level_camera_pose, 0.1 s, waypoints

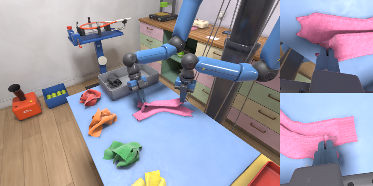R -1 539 626, 27 88 -39, -83 1 -56, 3. L 216 545 634, 0 100 0, -90 0 44, 2. Base. Camera 607, -2 62 79, 100 3 0
R500635406527588461417501444003 L554636409500600500410500544002 B500500500

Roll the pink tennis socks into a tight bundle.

R500637405526588461417500444000 L554639408500600500410500544000 B501500500
